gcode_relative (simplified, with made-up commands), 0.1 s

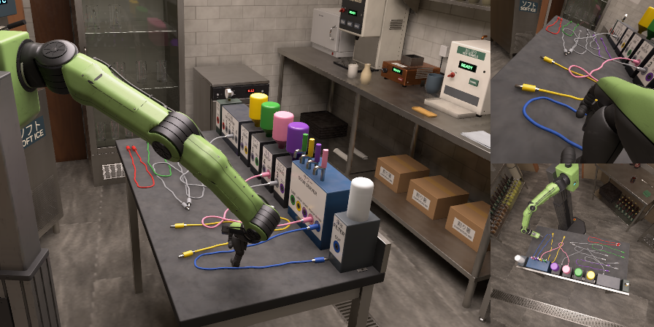R 16 -594 65, 3 22 -98, 98 19 8, 29, tips 16 17 107, 16 77 108, 6 43 74, -10 40 66. Base. Camera -1051 -651 845, 91 2 -42, 4 -100 4

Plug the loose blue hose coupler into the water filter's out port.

G91 G1 X-0.1 Y0.1 Z12.8 A1.9 B-0.8 C0.9 S29.2
